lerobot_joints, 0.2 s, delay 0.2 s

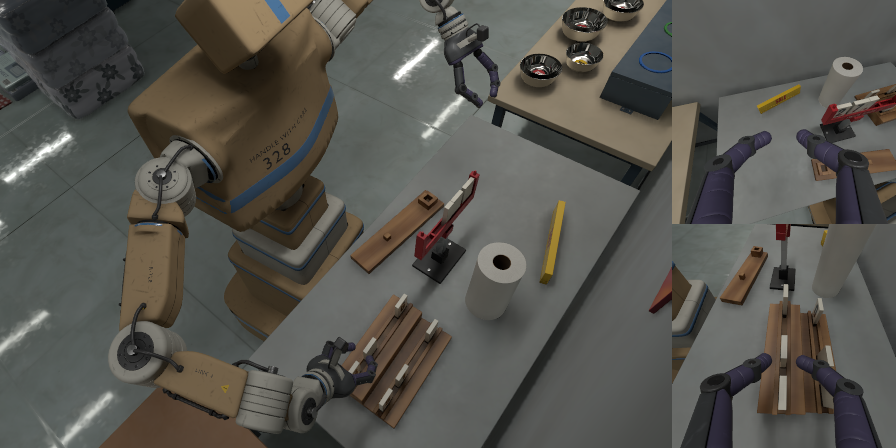R joints 76 60 -74 80 -69 32 118, 433 -295 791, 6 71 -71, 100 -9 0, 27, tips 0 -22 146, 0 22 146. L joints 149 70 -116 139 -64 -3 -128, 421 296 982, 66 -25 -71, -35 -94 0, 28, tips 0 23 146, 0 -22 146. Torso joints 364. Base. Camera 625 -515 1706, -36 42 -83, 84 53 -10
{"right_j1.pos": 76.1, "right_j2.pos": 59.6, "right_j3.pos": -73.6, "right_j4.pos": 80.2, "right_j5.pos": -69.1, "right_j6.pos": 31.8, "right_j7.pos": 118.4, "right_grip.pos": 22, "right_thumb_x.pos": 0.0, "right_thumb_y.pos": -22.3, "right_thumb_z.pos": 146.3, "right_index_x.pos": 0.0, "right_index_y.pos": 21.7, "right_index_z.pos": 146.3, "left_j1.pos": 149.1, "left_j2.pos": 69.5, "left_j3.pos": -115.9, "left_j4.pos": 139.3, "left_j5.pos": -63.9, "left_j6.pos": -2.9, "left_j7.pos": -128.1, "left_grip.pos": 22, "left_thumb_x.pos": 0.0, "left_thumb_y.pos": 22.6, "left_thumb_z.pos": 146.1, "left_index_x.pos": 0.0, "left_index_y.pos": -22.1, "left_index_z.pos": 146.5, "t1.pos": 364.5, "forward.pos": 0.0, "left.pos": 0.0, "turn_left.pos": 0.0}

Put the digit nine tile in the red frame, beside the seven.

{"right_j1.pos": 71.4, "right_j2.pos": 57.1, "right_j3.pos": -73.0, "right_j4.pos": 81.1, "right_j5.pos": -64.4, "right_j6.pos": 28.4, "right_j7.pos": 120.0, "right_grip.pos": 14, "right_thumb_x.pos": 0.0, "right_thumb_y.pos": -16.3, "right_thumb_z.pos": 146.3, "right_index_x.pos": 0.0, "right_index_y.pos": 17.7, "right_index_z.pos": 146.3, "left_j1.pos": 149.1, "left_j2.pos": 69.5, "left_j3.pos": -115.9, "left_j4.pos": 139.3, "left_j5.pos": -63.9, "left_j6.pos": -2.9, "left_j7.pos": -128.1, "left_grip.pos": 22, "left_thumb_x.pos": 0.0, "left_thumb_y.pos": 22.6, "left_thumb_z.pos": 146.1, "left_index_x.pos": 0.0, "left_index_y.pos": -22.3, "left_index_z.pos": 146.6, "t1.pos": 364.4, "forward.pos": 0.0, "left.pos": 0.0, "turn_left.pos": 0.0}
